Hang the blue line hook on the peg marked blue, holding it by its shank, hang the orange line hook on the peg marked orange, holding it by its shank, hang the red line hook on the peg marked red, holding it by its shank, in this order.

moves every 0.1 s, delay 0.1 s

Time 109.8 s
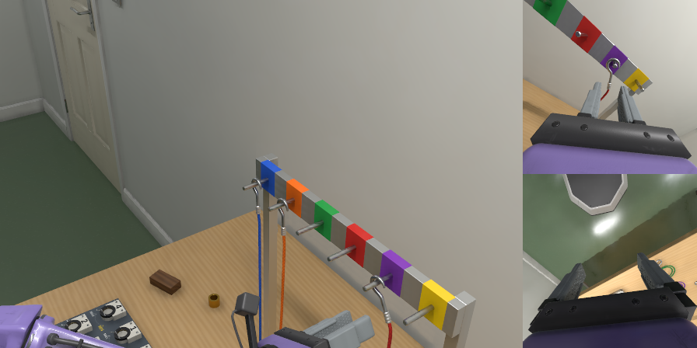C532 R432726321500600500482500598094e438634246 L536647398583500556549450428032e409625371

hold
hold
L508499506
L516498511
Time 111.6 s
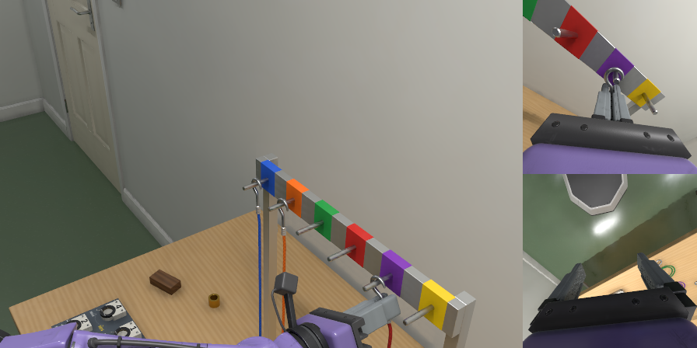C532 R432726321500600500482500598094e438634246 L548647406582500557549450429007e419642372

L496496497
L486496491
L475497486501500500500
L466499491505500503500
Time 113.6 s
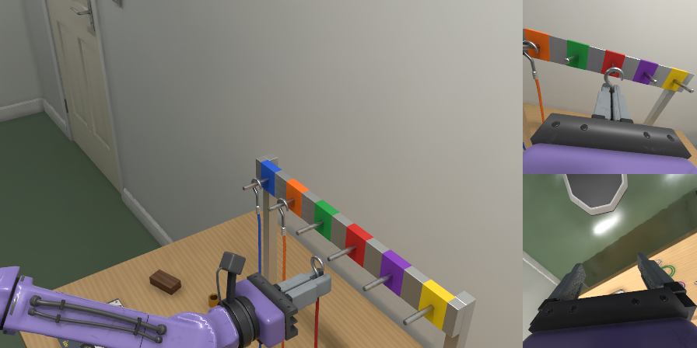C532 R432726321500600500482500598094e438634246 L526647419583500556556494417007e402619378

L517500511
L524500516
L526501517
L520502513
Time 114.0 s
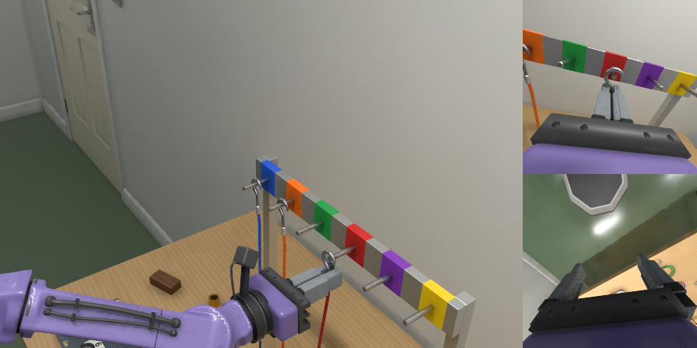C532 R432726321500600500482500598094e438634246 L532647423582500557556494418007e407625379

L512504508
L505503503
hold
hold
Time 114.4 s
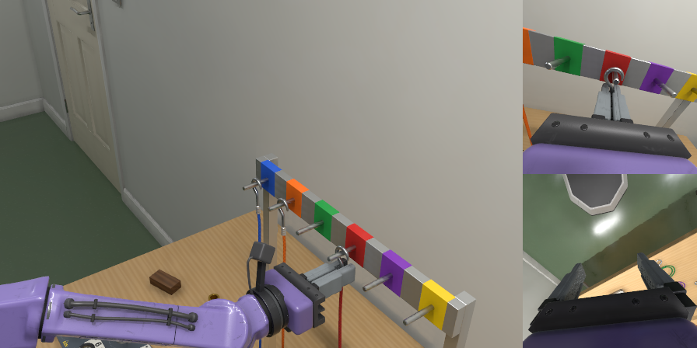C532 R432726321500600500482500598094e438634246 L535648425583500556556494418007e409629380

hold
hold
hold
L500500500500500500525
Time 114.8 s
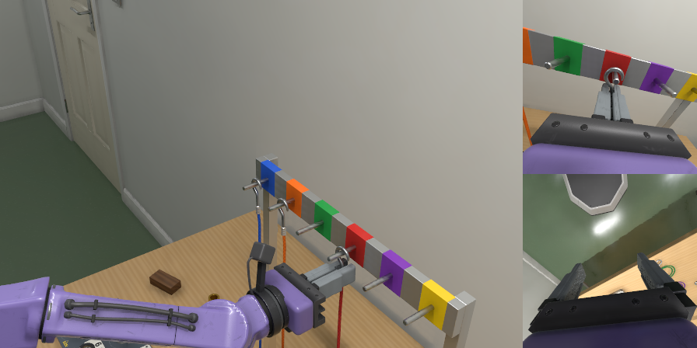C532 R432726321500600500482500598094e438634246 L535648425583500556556494418007e409629380

hold
hold
hold
hold
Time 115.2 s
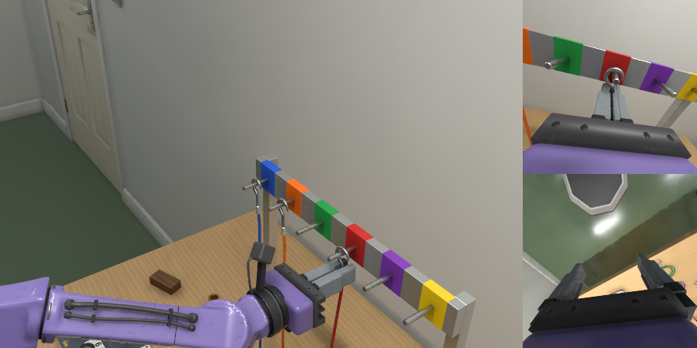C532 R432726321500600500482500598094e438634246 L536648425583500556556494418032e409630380

hold
L498500499
L492500495e495490495
L484500490
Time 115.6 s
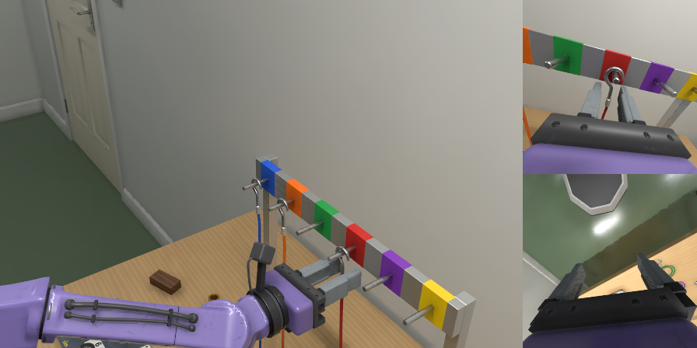C532 R432726321500600500482500598094e438634246 L535648425583500556556494418032e409629380

L474499483
L467499478
L463499476
L464499476
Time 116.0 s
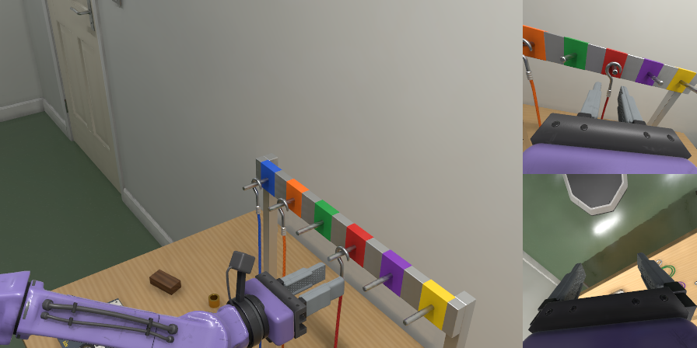C532 R432726321500600500482500598094e438634246 L527648420583500556556494417032e404622378

L469500480
L477500484
L486500491
L494500495
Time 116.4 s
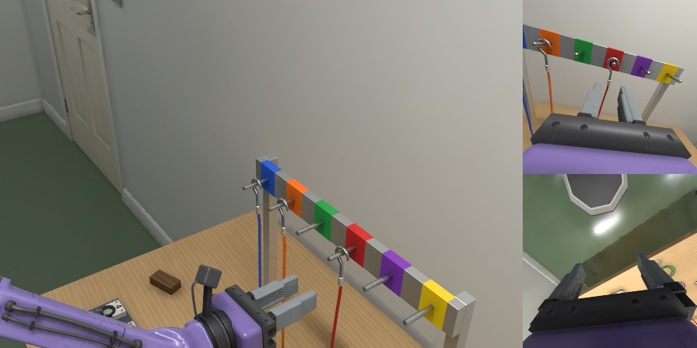C532 R432726321500600500482500598094e438634246 L517648413583500556556494417032e396613376

hold
hold
hold
hold
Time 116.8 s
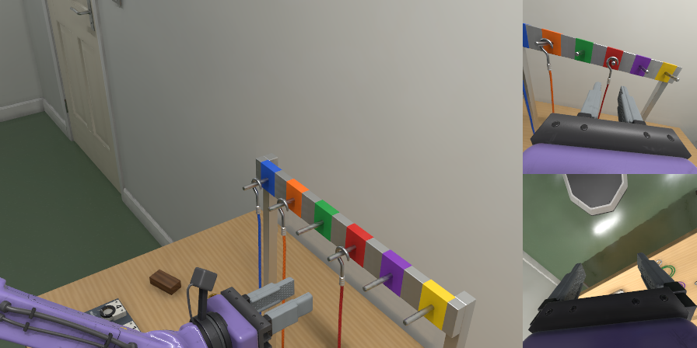C532 R432726321500600500482500598094e438634246 L517648413583500556556494418032e395613376

hold
hold
hold
hold
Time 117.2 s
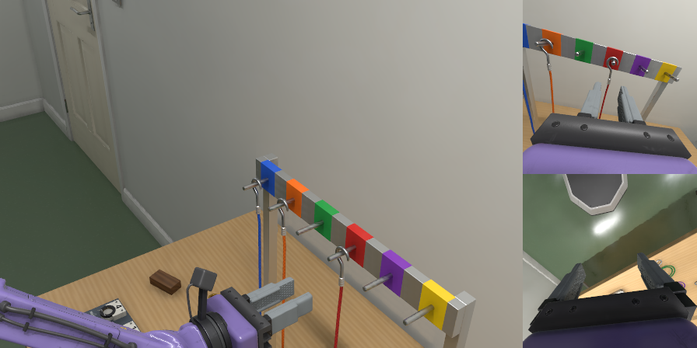C532 R432726321500600500482500598094e438634246 L517648413583500556556494418032e395613376

hold
hold
hold
hold
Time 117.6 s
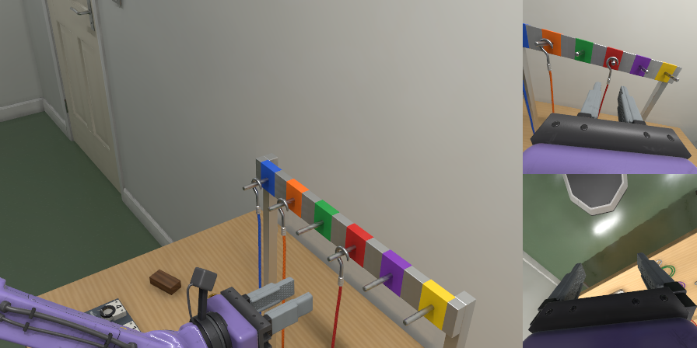C532 R432726321500600500482500598094e438634246 L517648413583500556556494418032e395613376

hold
hold
hold
hold
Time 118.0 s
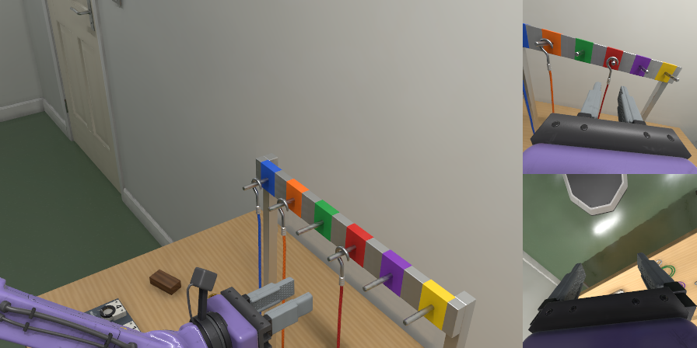C532 R432726321500600500482500598094e438634246 L517648413583500556556494418032e395613376

hold
hold
hold
hold
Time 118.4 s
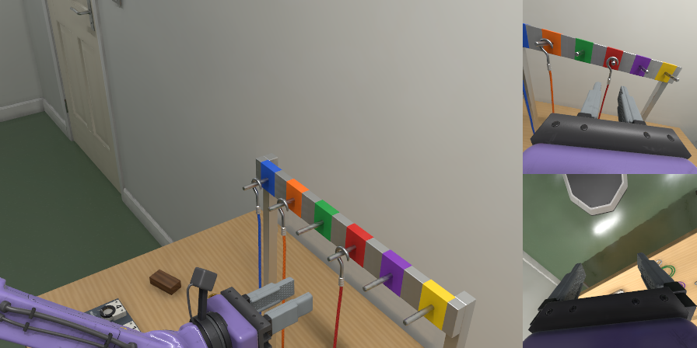C532 R432726321500600500482500598094e438634246 L517648413583500556556494418032e395613376

hold
hold
hold
hold
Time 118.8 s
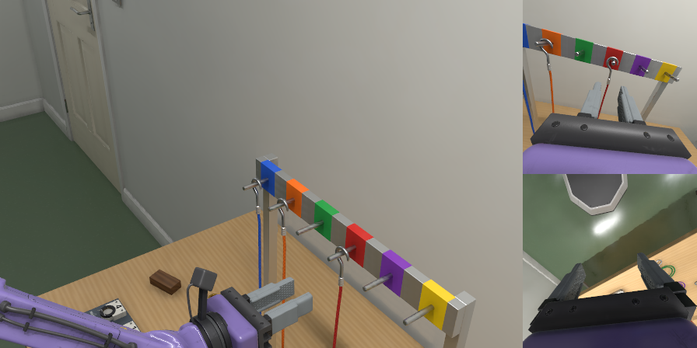C532 R432726321500600500482500598094e438634246 L517648413583500556556494418032e395613376

hold
hold
hold
hold
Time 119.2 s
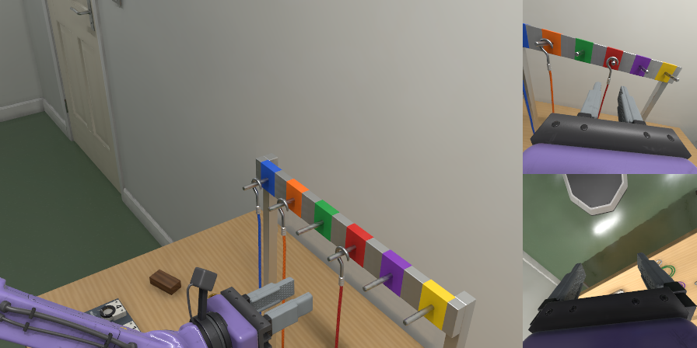C532 R432726321500600500482500598094e438634246 L517648413583500556556494418032e395613376

done
